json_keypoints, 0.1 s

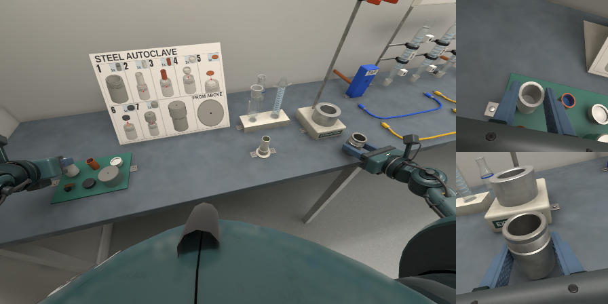R 478 -490 34, 93 22 -31, 23 -97 0, 49. L 480 442 71, 75 13 -64, 16 -99 -1, 33. Base. Head -7 49. Camera 107 -10 493, 65 -7 -76, -11 -99 0
{"right": {"points": [367.0, -515.9, 70.5, 470.3, -456.1, 33.8, 486.1, -523.6, 33.8]}, "left": {"points": [389.1, 427.2, 148.6, 483.9, 416.4, 71.2, 475.5, 468.6, 71.6]}, "base": [0.0, 0.0, 0.000], "head": [-0.115, 0.863]}

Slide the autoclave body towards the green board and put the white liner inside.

{"right": {"points": [362.3, -485.8, 78.2, 465.7, -428.4, 42.2, 480.6, -485.9, 42.5]}, "left": {"points": [388.3, 427.1, 165.3, 482.2, 417.4, 87.9, 476.4, 462.0, 88.3]}, "base": [0.1, 0.2, 0.000]}
